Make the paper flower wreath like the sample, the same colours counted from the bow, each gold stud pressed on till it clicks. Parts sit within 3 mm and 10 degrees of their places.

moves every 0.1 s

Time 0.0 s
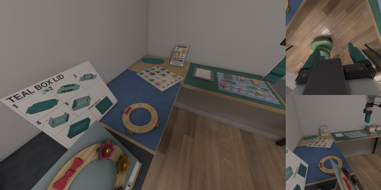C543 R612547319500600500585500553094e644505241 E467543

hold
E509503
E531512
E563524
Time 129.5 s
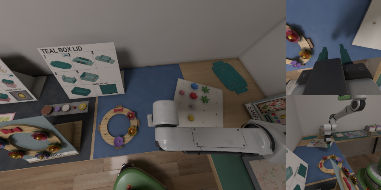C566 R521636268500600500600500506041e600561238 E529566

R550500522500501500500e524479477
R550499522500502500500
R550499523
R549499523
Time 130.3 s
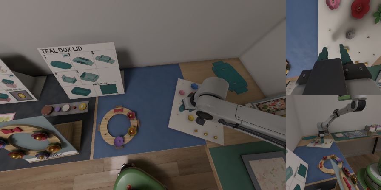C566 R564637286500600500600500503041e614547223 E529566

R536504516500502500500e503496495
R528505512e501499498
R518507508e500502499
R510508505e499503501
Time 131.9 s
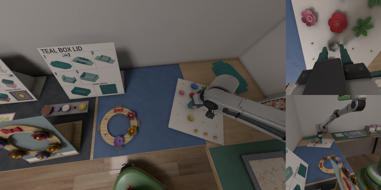C566 R577644292500600500600500501041e613549222 E529566

R501506501
hold
hold
R499500500501500500497
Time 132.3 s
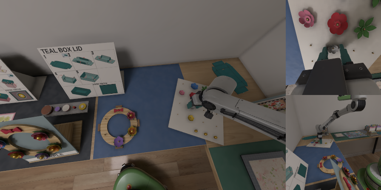C566 R578645292500600500600500501041e613551223 E529566

R499500500501500500496
R500499499500500500500
hold
hold
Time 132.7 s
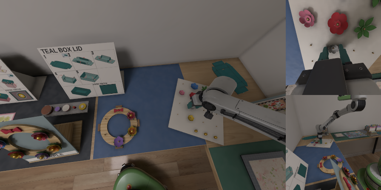C566 R577645292500600500600500501037e613551222 E529566

R500500500500500500497
hold
R500500500500500500497
hold
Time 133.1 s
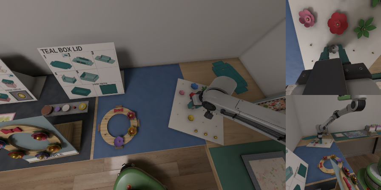C566 R578645292500600500600500501033e613551222 E529566

hold
hold
R499500500500500500497
R499500500500500500496
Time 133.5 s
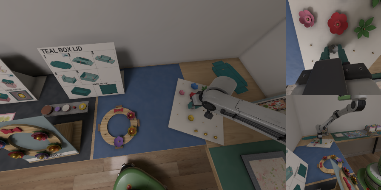C566 R577645292500600500600500501030e613551222 E529566

hold
hold
hold
R500500500500500500497
R500500500500500500496
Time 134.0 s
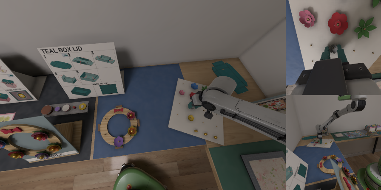C566 R577645292500600500600500501027e613551222 E529566

R500500500500500500509
R500500500500500500497
hold
hold
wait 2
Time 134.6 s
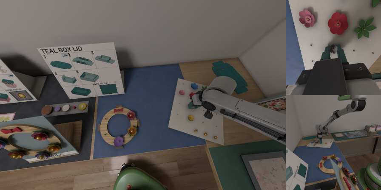C566 R577645292500600500600500501026e613551222 E529566

hold
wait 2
R500496499
R500492499
R498486499500501500500
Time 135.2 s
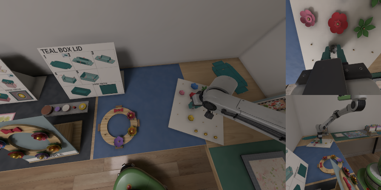C566 R577644292500600500600500501024e613550222 E529566

R494481497500502500500
R482480492500503500500e502489501
R469483486500504500500
R459489482500505500500
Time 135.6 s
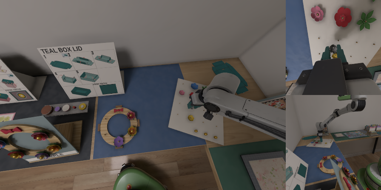C566 R570636289500600500600500497024e614546222 E529566

R454493479500505500500
R452497478500504500500e493510510
R451498478500504500500e490512514
R451499478499505500500e488515516
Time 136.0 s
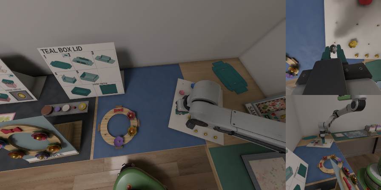C566 R550634280500600501600500490024e612551226 E529566

R451500477499505500500e485520517
R451501478500504500500e484520518
R451500478500504500500e480521520
R452499478500505500500e477522521
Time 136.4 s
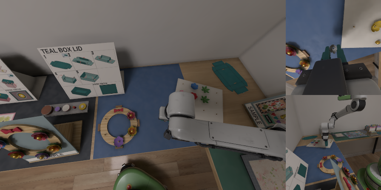C566 R529634271500600500599500483024e604559234 E529566

R452500478500505501500e473523522
R451500478500504501500e469524523
R451500478500504500500e465524524
R451500478500505500500e461524523
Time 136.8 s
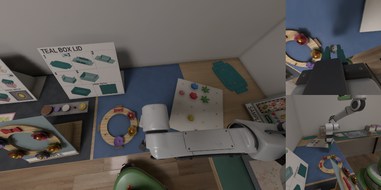C566 R508634262500600500597500477024e592569244 E529566

R452500478500505500500
R452500477500504500500
R452500478500504500500
R454502479500505501500e453520513
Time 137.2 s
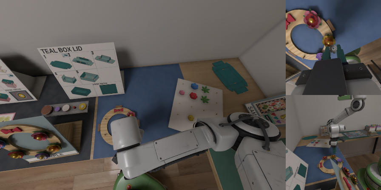C566 R487634253500600500595500470024e573580252 E529566

R457503481500505501500
R465504484500504500500
R473505488500504500500
R483507492500504500500
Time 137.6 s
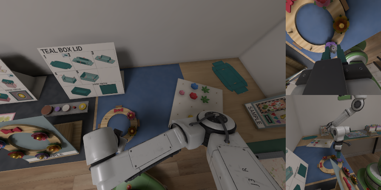C566 R472636246500600500593500464024e556586255 E529566

R492508496
R497507498500501500500
R499504500
hold
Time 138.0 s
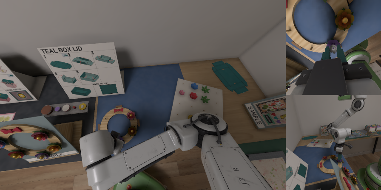C566 R469639245501600500592500461024e554588254 E529566

hold
R500500500
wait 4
R500501500
R501502500500501500500
R501503500
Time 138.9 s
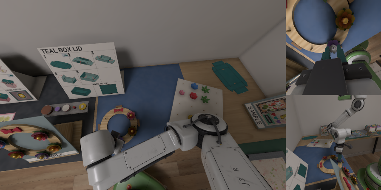C566 R470640245500600500592500461024e554589254 E529566

R500503500
R500503500
R500504500
R500506500500500501496
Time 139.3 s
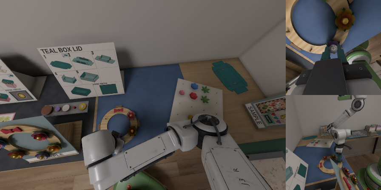C566 R470641245501600500592500461026e554589253 E529566

R500505499
R500503500500500500497
hold
hold
